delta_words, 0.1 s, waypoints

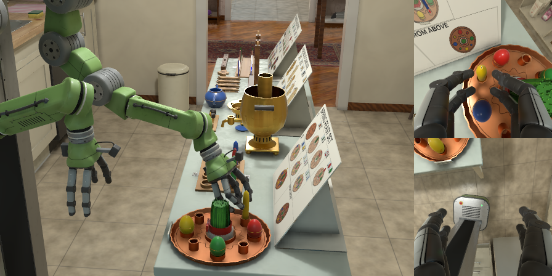R -280 668 1186, 6 100 4, -18 5 -98, 126, tips 18 -74 147, 18 74 147, -18 74 147, -18 -74 147. L 95 797 1366, 49 82 -28, -50 0 -87, 30, tips 18 23 147, 18 -23 146, -18 -23 146, -18 23 146. Base. Camera 869, 0 40 92, 100 0 0

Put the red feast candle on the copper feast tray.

R away 1 tipaway 0i500500500m500500500 L left 2 up 7 away 1 close 1t500500500i500500500m500501500r500500500 B500499500
